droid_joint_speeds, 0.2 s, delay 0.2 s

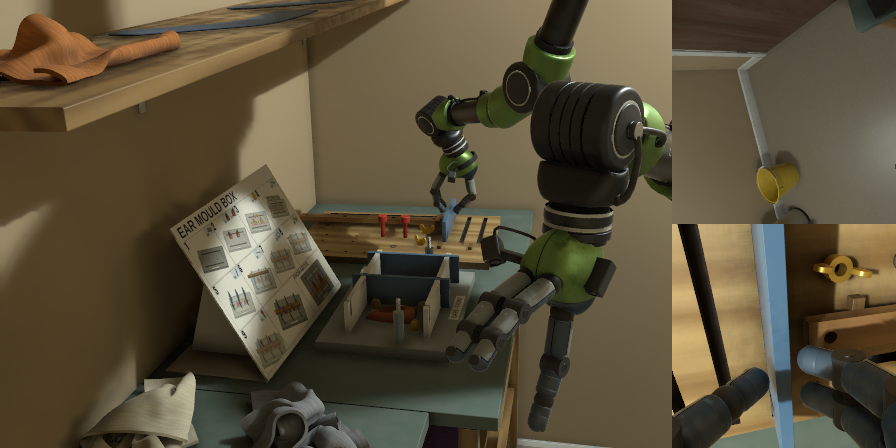R joints 79 19 59 -26 -93 -41, 131 -713 70, 7 -25 -97, 83 -52 19, 16, tips 0 -17 146, 12 16 146, -12 16 147. L joints 25 29 82 0 -105 0, 683 496 325, 66 30 -69, -63 -29 -72, 126, tips 0 75 145, 12 -74 147, -12 -74 147. Torso joints 809. Base. Camera 1018 1059 690, -30 -90 -31, -94 33 -5

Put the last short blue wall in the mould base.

[0.00, 0.02, -0.10, 0.00, 0.07, 0.03, 0.87, 0.000, 0.000, 0.000, 0.000, 0.000, 0.000, 0.000, 0.000, 0.000, 0.00, 0.00, 0.00, 0.00, 0.00, 0.00, 0.00, 0.000, 0.000, 0.000, 0.000, 0.000, 0.000, 0.000, 0.000, 0.000, 0.000, 0.000, 0.000, 0.00]
